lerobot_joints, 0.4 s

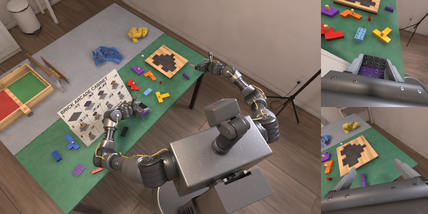R joints 42 36 -34 84 -34 -41 -115, 743 -320 134, 81 12 -57, 14 -99 0, 110. L joints 34 33 -35 92 -58 -15 -135, 582 151 53, 38 -67 -64, -87 -49 -1, 62. Torso joints 716. Base. Camera -110 324 1297, 45 -20 -87, -35 -94 3
{"right_j1.pos": 41.8, "right_j2.pos": 35.8, "right_j3.pos": -33.8, "right_j4.pos": 83.7, "right_j5.pos": -34.0, "right_j6.pos": -40.6, "right_j7.pos": -114.8, "right_grip.pos": 100, "left_j1.pos": 33.8, "left_j2.pos": 33.4, "left_j3.pos": -34.9, "left_j4.pos": 91.5, "left_j5.pos": -57.7, "left_j6.pos": -15.1, "left_j7.pos": -134.9, "left_grip.pos": 57, "t1.pos": 715.6, "forward.pos": 0.0, "left.pos": 0.0, "turn_left.pos": 0.0}

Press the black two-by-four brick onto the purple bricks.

{"right_j1.pos": 42.1, "right_j2.pos": 35.6, "right_j3.pos": -33.9, "right_j4.pos": 83.1, "right_j5.pos": -33.9, "right_j6.pos": -40.5, "right_j7.pos": -115.1, "right_grip.pos": 100, "left_j1.pos": 34.0, "left_j2.pos": 32.7, "left_j3.pos": -36.2, "left_j4.pos": 88.7, "left_j5.pos": -57.6, "left_j6.pos": -15.2, "left_j7.pos": -136.4, "left_grip.pos": 48, "t1.pos": 715.3, "forward.pos": 0.0, "left.pos": 0.0, "turn_left.pos": 0.0}
